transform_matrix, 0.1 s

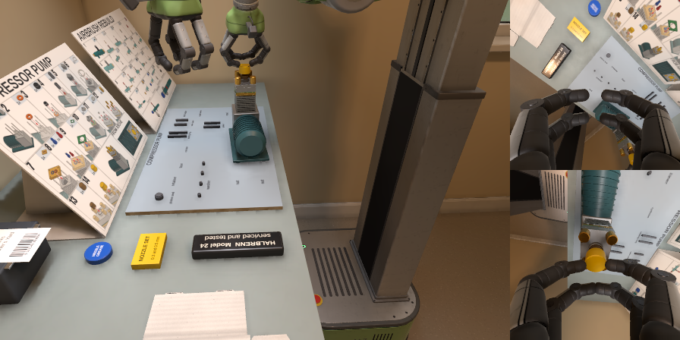R 376 -66 1023, 5 -24 -97, 98 21 0, 24, tips 18 -18 131, 18 21 131, -18 6 130, -18 -5 131. L 490 239 1096, 0 0 -100, 65 -76 0, 15, tips 19 15 131, 18 -16 131, -18 -15 130, -18 15 130. Base. Camera 389 846 1278, -4 -83 -55, -100 5 0
right matrix: -0.200 0.978 0.051 0.376 0.948 0.207 -0.241 -0.066 -0.246 0.000 -0.969 1.023; gripper: 0.024; thumb: 0.018 -0.018 0.131; index: 0.018 0.021 0.131; middle: -0.018 0.006 0.130; ring: -0.018 -0.005 0.131
left matrix: 0.762 0.648 0.000 0.490 0.648 -0.762 0.001 0.239 0.000 -0.001 -1.000 1.096; gripper: 0.015; thumb: 0.019 0.015 0.131; index: 0.018 -0.016 0.131; middle: -0.018 -0.015 0.130; ring: -0.018 0.015 0.130
base: 0.000 0.000 0.000

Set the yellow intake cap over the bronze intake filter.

right matrix: -0.202 0.978 0.045 0.377 0.945 0.207 -0.252 -0.065 -0.256 -0.008 -0.967 1.015; gripper: 0.009; thumb: 0.018 -0.012 0.128; index: 0.018 0.010 0.126; middle: -0.018 -0.002 0.126; ring: -0.018 0.003 0.126
